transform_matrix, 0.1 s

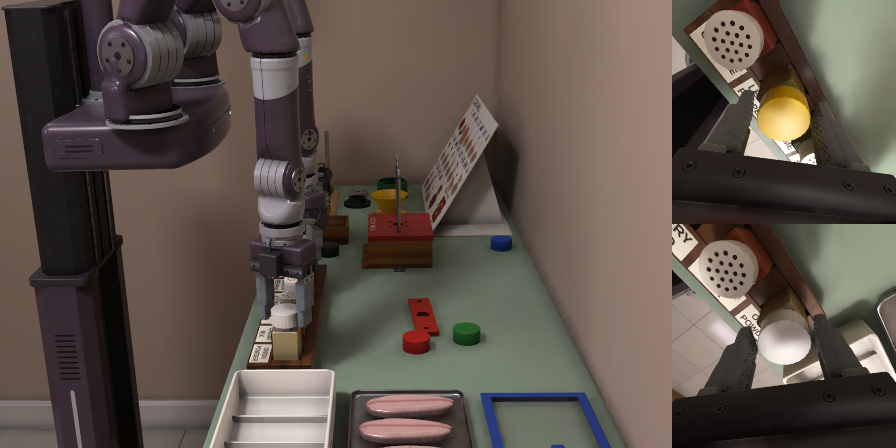R 277 -290 105, -1 0 -100, 90 -44 -1, 58. L 281 2 104, -1 0 -100, 75 -66 -1, 58. Base. Camera 415 -1521 649, -4 95 -31, 100 3 -3
right matrix: 0.438 0.899 -0.009 0.277 0.899 -0.438 0.000 -0.290 -0.004 -0.008 -1.000 0.105; gripper: 0.058
left matrix: 0.663 0.749 -0.005 0.281 0.749 -0.663 0.003 0.002 -0.002 -0.006 -1.000 0.104; gripper: 0.058
base: 0.000 0.000 0.000

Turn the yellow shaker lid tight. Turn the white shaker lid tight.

right matrix: -0.027 1.000 -0.015 0.277 1.000 0.027 0.004 -0.290 0.004 -0.014 -1.000 0.105
left matrix: 0.234 0.972 -0.007 0.281 0.972 -0.234 0.001 0.002 -0.001 -0.007 -1.000 0.104
